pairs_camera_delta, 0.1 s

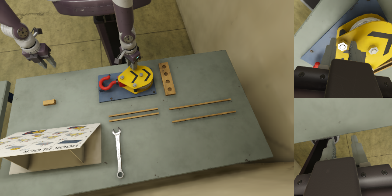R -487 -166 805, 1 39 92, -99 14 -5, 35. L -79 -173 854, 0 41 91, 72 63 -28, 29. Base. Camera 816, 0 -40 -92

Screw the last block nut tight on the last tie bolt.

R: position x=+0 y=+0 z=+0 rotation rx=+0.0 ry=+0.0 rz=+0.0 | L: position x=+0 y=+0 z=+1 rotation rx=+0.1 ry=+0.8 rz=+1.8 grip=-29 | base forward=+0 left=+0 turn_left=+0.0
